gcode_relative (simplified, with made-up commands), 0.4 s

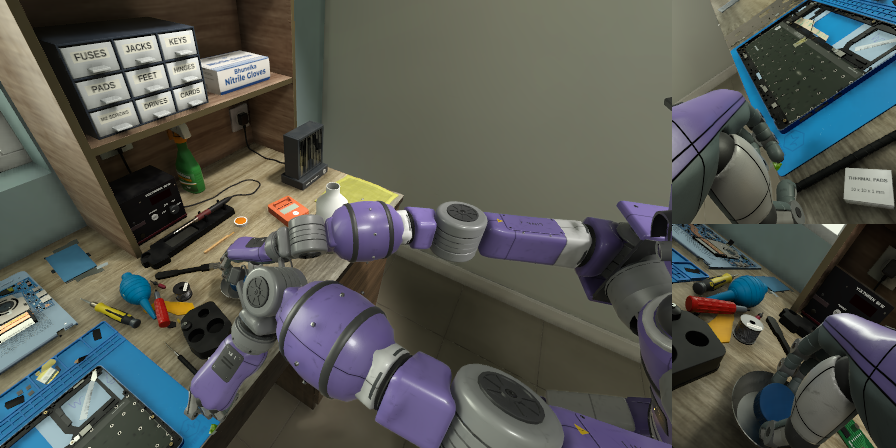R 850 -49 780, 27 4 -96, 96 -8 26, 33, tips 16 20 125, 24 68 125, 6 68 125, -10 43 56. L 761 177 785, 10 -4 -99, -36 -93 0, 10, tips 17 -29 107, 18 -65 108, 6 -44 74, -10 -40 66. Camera 561 341 1337, 16 -75 -65, -97 -25 6

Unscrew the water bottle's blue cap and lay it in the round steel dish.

T1 G91 G1 X-0.1 Y-0.6 Z-1.8 A0.0 B0.0 C0.0 S17.3
T1 M100 (thumb) -0.4 -2.1 0.1
T1 M100 (index) -0.1 1.6 0.1
T1 M100 (middle) 0.0 1.0 0.0
T2 G91 G1 X0.0 Y0.0 Z0.0 A0.0 B0.0 C0.0 S9.9
